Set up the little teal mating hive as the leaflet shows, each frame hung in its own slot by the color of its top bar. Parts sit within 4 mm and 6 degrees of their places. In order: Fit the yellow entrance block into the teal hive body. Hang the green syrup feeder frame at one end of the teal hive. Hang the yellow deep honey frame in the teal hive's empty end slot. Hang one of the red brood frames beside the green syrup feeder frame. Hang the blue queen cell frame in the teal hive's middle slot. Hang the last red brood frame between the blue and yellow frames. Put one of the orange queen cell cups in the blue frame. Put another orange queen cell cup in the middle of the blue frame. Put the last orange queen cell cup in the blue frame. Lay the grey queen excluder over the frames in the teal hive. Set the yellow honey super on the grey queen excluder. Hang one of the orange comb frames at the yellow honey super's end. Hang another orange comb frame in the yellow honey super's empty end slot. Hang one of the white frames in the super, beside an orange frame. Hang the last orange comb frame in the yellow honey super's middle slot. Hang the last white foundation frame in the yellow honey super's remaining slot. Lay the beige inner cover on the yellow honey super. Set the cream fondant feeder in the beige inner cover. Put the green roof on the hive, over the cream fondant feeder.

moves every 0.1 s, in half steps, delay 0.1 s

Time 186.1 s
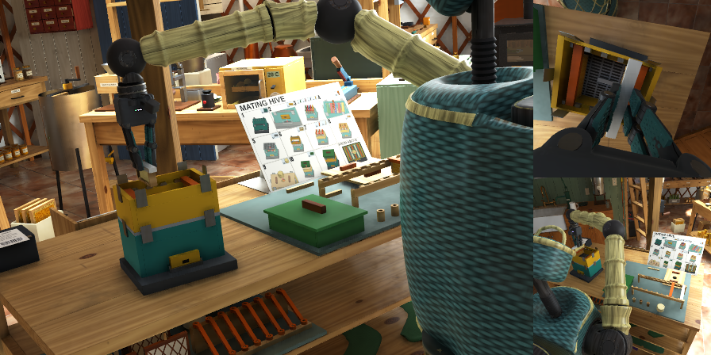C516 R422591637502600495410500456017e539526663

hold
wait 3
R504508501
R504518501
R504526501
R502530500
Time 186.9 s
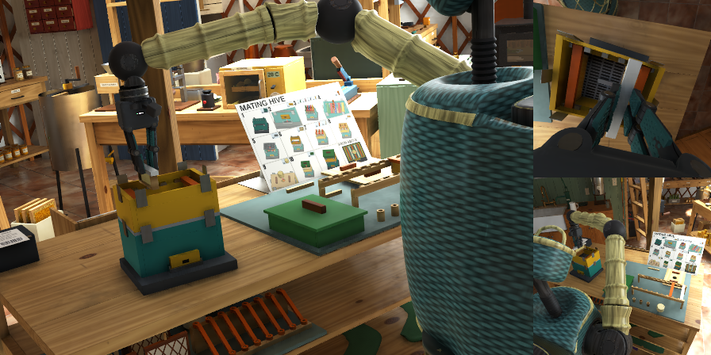C516 R423594637502600495410500456017e540526663

R500534498
R500534498e495516509
R500528502
R497522506
R500522502504500503500
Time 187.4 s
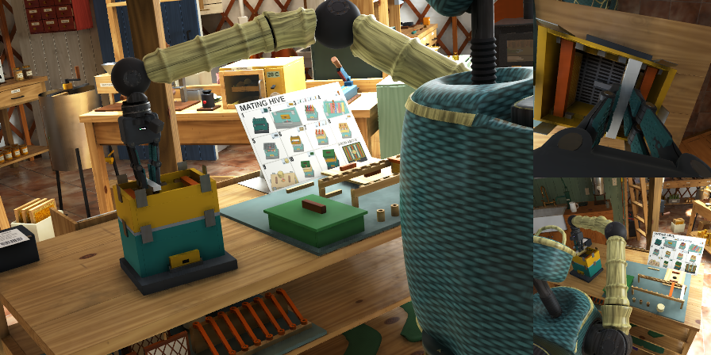C516 R423602637502600495410500456017e539529665

R500522498508500503500
R500520498508500503500
R502516498
R502512498502500502500
hold
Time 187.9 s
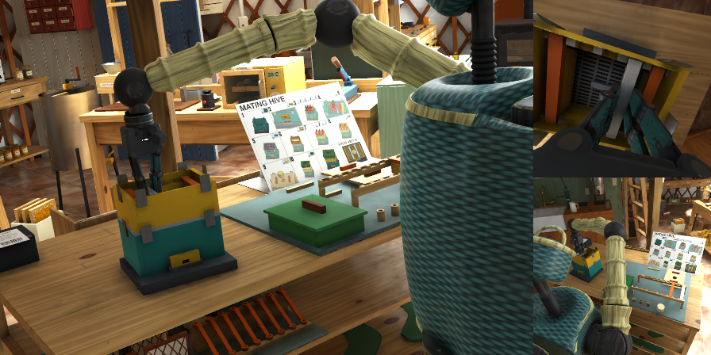C516 R423608637500600499410500456017e538529665

R500502500
hold
hold
R500500500500500500510
R500500500500500500504
hold
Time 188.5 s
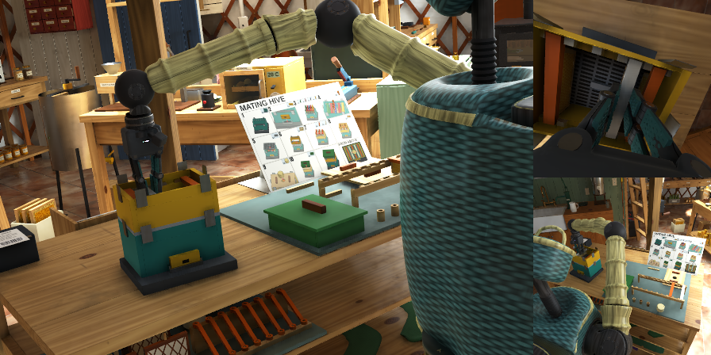C516 R423608637500600499410499456023e539529665

hold
hold
hold
hold
hold
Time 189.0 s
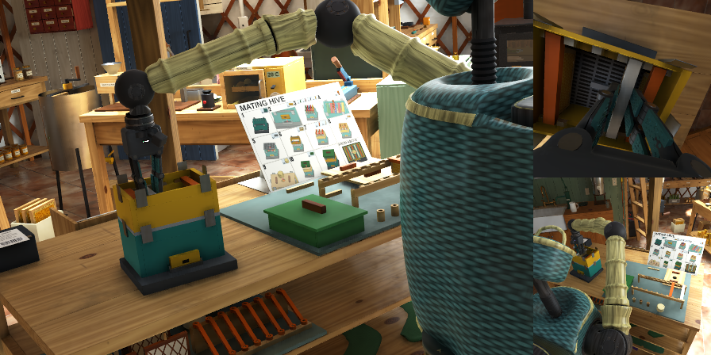C516 R423608637500600499410499456021e539529665

R500490500
R500474500
R504456501e508486499
R510442503e514480500
R528442516e531468512
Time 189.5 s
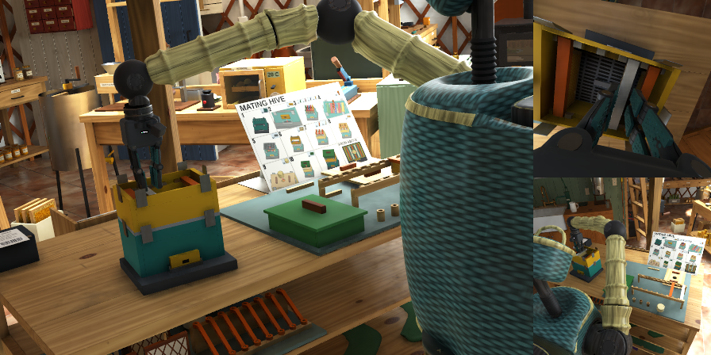C516 R423601637500600499410499456021e540527664

R558452536e556458536
R582468549500498500500e575458556
R592486554e581464561
R592496554500498498500e581470559
R590500554500498498500e581476557
